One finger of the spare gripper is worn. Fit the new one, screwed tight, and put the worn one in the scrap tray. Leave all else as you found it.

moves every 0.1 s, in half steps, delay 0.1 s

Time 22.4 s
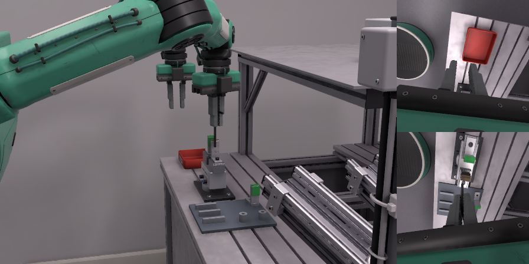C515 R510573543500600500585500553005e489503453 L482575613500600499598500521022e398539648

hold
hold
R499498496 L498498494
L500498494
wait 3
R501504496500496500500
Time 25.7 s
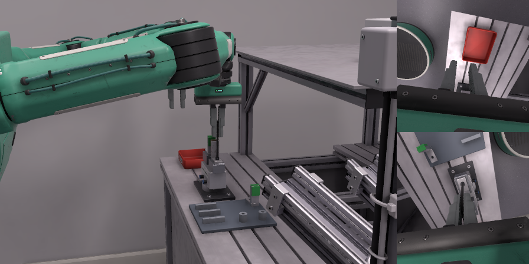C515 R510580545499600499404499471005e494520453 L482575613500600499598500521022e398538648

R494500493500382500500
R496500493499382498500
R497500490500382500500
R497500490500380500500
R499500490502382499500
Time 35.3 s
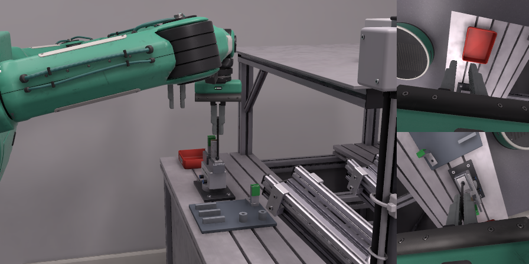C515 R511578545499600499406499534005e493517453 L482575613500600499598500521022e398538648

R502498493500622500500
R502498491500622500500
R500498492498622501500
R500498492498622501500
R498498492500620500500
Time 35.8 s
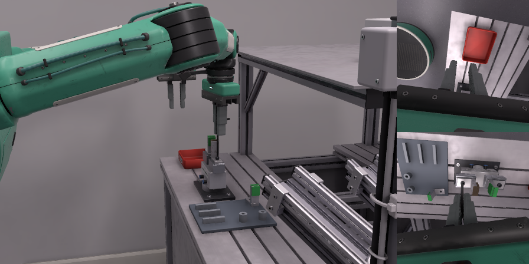C515 R512578543499600500477500597005e492512452 L482575613500600499598500521022e398538648

R498496492499622498500
R495498491498622501500
R494498493498622501500e489474507
R494498493500612500500e489472507
R495496495500574500500
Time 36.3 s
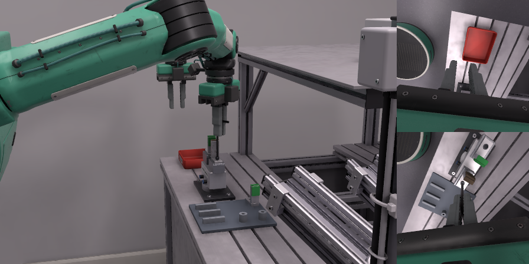C515 R512578542500600500581500559005e490505452 L482575613500600499598500521022e398538648

R495498497500530500500
hold
R499498498
hold
R497500497500498500500
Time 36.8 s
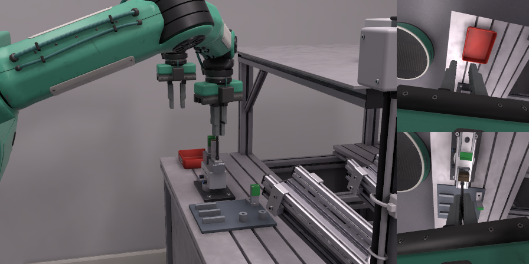C515 R511578542500600500588500548005e490504453 L482575613500600499598500521022e398538648

R497502497
R498506499500506500500
R498508501500510500500
R499506498500496500500
R499502498502472499500
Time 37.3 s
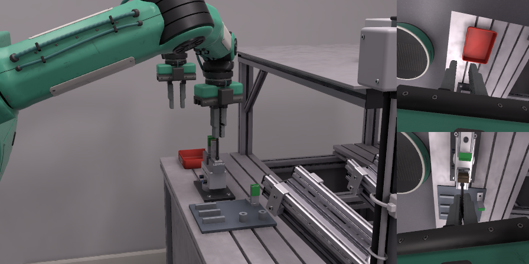C515 R511580542500600499589501546005e490504453 L482575613500600499598500521022e398538648

R501502498502432499500
R502502499500398500500
R502502501500382500500
R503502503502376499500
R501502502502376499500
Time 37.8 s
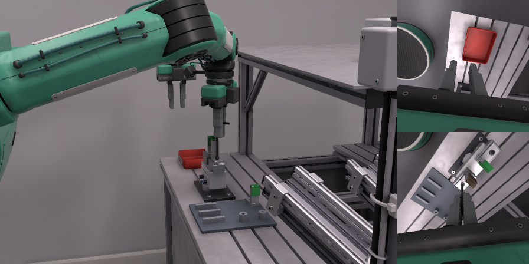C515 R512580543499600499524501597005e492510453 L482575613500600499598500521022e398538648

R501502502502376499500
R499502502502376499500
R499502502501374502500
R496500501500376500500
R496500501502376499500
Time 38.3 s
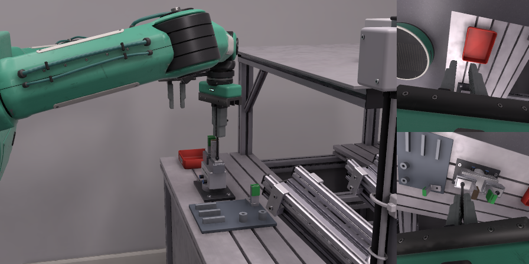C515 R511580544499600499424500565005e493516453 L482575613500600499598500521022e398538648

R494500500502376499500e503518503
R493500498502376501500
R495500497502376499500
R495500495500374500500
R495500495500374500500
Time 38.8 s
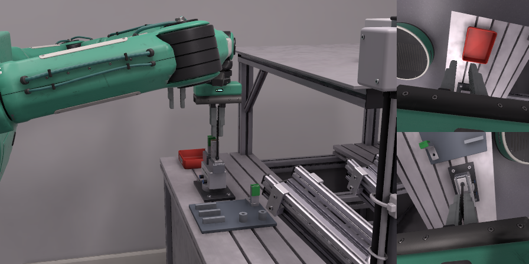C515 R510580545499600499408499461005e494520453 L482575613500600499598500521022e398538648

R496500493500376500500e502512499
R498500492502376501500e503512495
R497500490502376501500e503512497
R499500490500376500500
R500500492499376498500
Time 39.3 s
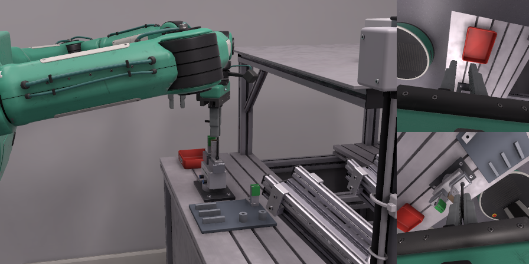C515 R509580543499600499493499400005e495522451 L482575613500600499598500521022e398539648

R502500491499376498500
R502500491502378499500
R504500491502378499500
R504500493500386500500
R503498495499440498500
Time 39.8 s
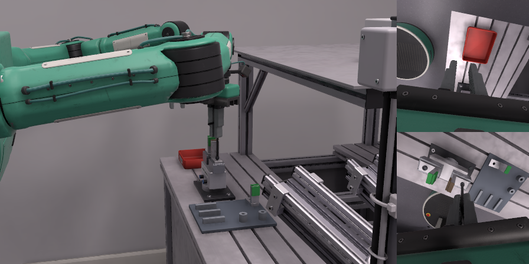C515 R510580542499600500588500453005e496525450 L482575613500600499598500521022e398539648

R499496496499496498500
R499492496499516498500
R499488498500516500500
R498488499500550500500
R496494501499594498500
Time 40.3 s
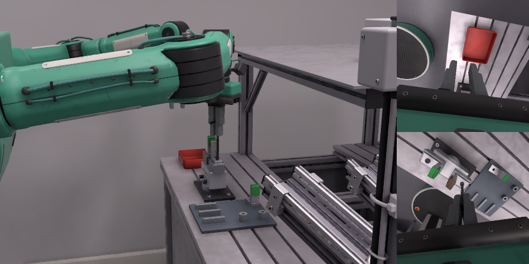C515 R510578542500600499578500437005e495524450 L482575613500600499598500521022e398539648

R494498502500616500500e497486511
R495498504500620500500
R497498505500622500500
R499498504500620500500
R501498502500620500500
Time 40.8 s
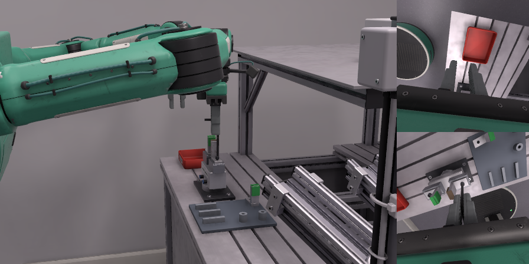C515 R509578544500600499482499402005e495521452 L482575613500600499598500521022e398539648

R501498502500622500500
R501498502500622500500
R502498501500622500500
R504498499500620500500e496484507
R506498498499622498500
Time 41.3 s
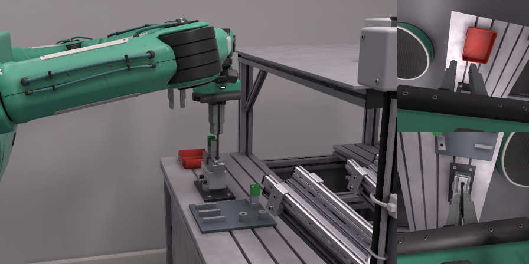C515 R510578545499600499405498470005e494518453 L482575613500600499598500521022e398538648

R503496497499622498500
R503498497500622500500
R503498495500620500500
R502498493500622500500
R500498494500620500500
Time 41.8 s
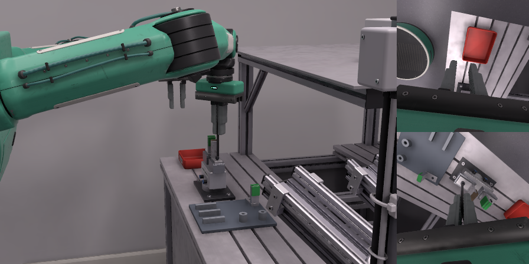C515 R512578544499600500430499571005e493514453 L482575613500600499598500521022e398538648

R500498492500620500500
R500498492498622501500e493478504
R498496492498622501500
R498496492498622501500
R496498493499622498500
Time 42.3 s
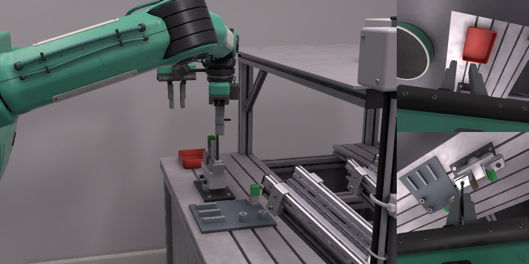C515 R512578543499600500531500595005e491508452 L482575613500600499598500521022e398538648

R496498493499620498500
R494498493500614500500
R495498495501574502500
hold
R497498497500504500500
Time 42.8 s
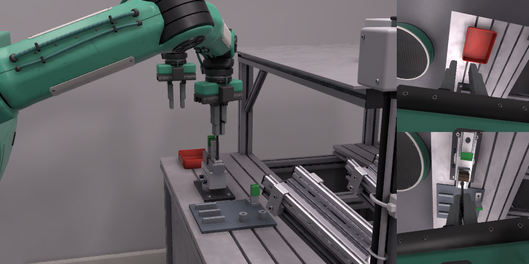C515 R511578542499600500588500548005e490504452 L482575613500600499598500521022e398538648

hold
hold
R499500498
R499502498
R498506499500504500500
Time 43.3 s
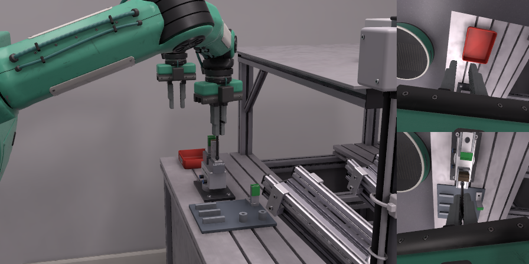C515 R511578542500600500588500548005e490504452 L482575613500600499598500521022e398538648

R498508499500508500500
R498506499500496500500
R499502498500474500500
R501502498500434500500
R502502499502398499500
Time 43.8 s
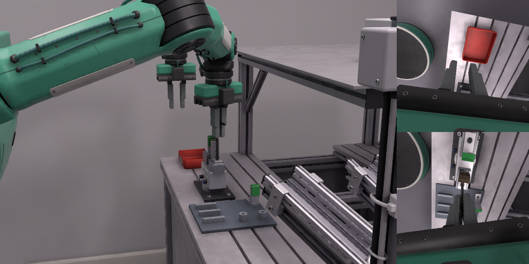C515 R511579542500600500578501563005e491506453 L482575613500600499598500521022e398538648

R502502501502380499500
R502502501502376499500
R501502504500374500500e506528507
R501502504500376500500
R499502502502376499500
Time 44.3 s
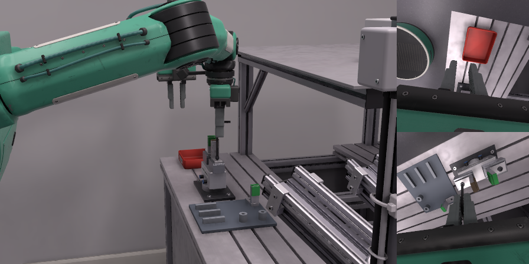C515 R512579543499600499480501598005e492512453 L482575613500600499598500521022e398538648

R499500502502376499500
R496500501502374499500
R496500501502376499500
R494500500502374499500e503516503
R494500500502376499500
